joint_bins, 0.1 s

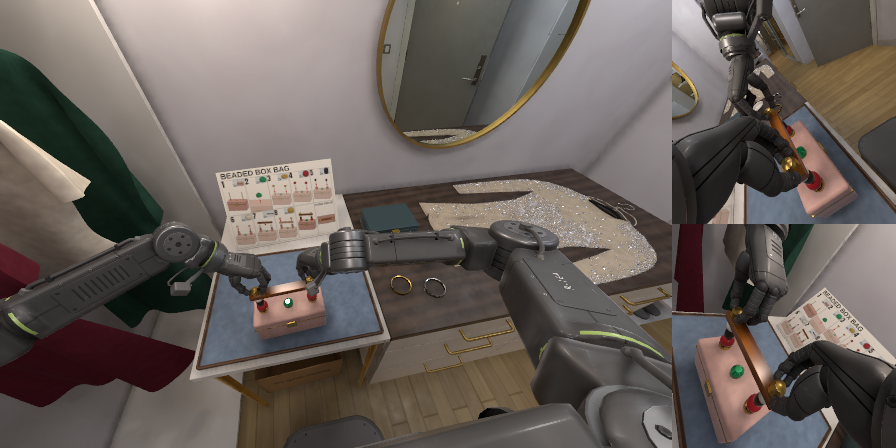R joints 68 36 -86 122 41 -67 60, 438 -3 1052, -5 7 -100, 84 54 0, 18, tips 11 24 104, 21 55 106, 5 55 105, -8 34 48, -18 34 44. L joints 62 55 -74 110 99 -61 -38, 431 131 1051, -9 -1 -100, -7 100 0, 18, tips 14 -23 104, 20 -54 105, 4 -53 105, -8 -34 48, -18 -34 44. Torso joints 866. Base. Camera 135 -13 1539, 70 -12 -71, -17 -98 0

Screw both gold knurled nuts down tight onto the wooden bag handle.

128 128 128 128 128 128 128 76 128 126 128 128 130 128 128 130 128 128 128 128 128 128 128 128 128 128 128 128 128 128 78 128 130 128 128 125 128 128 126 128 128 128 129 128 128 128 128 128 128 128
